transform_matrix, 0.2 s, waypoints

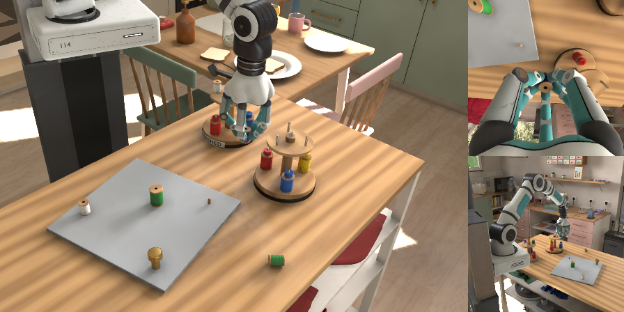R 634 232 189, 0 0 -100, 49 87 0, 18, tips 0 -18 146, 16 -5 147, 10 13 146, -10 13 147, -17 -6 147. Base. Camera 1370 -234 754, -69 41 -59, 48 88 5
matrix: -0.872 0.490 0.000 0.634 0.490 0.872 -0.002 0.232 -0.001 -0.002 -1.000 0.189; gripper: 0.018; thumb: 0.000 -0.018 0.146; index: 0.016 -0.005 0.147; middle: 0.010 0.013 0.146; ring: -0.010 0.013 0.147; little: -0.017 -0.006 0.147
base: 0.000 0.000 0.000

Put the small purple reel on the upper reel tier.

matrix: -0.884 0.467 -0.001 0.647 0.467 0.884 0.005 0.281 0.004 0.004 -1.000 0.201; gripper: 0.003; thumb: 0.000 -0.007 0.141; index: 0.001 0.001 0.138; middle: 0.002 0.001 0.138; ring: -0.001 -0.001 0.138; little: -0.001 -0.002 0.138
base: -0.001 -0.001 0.000
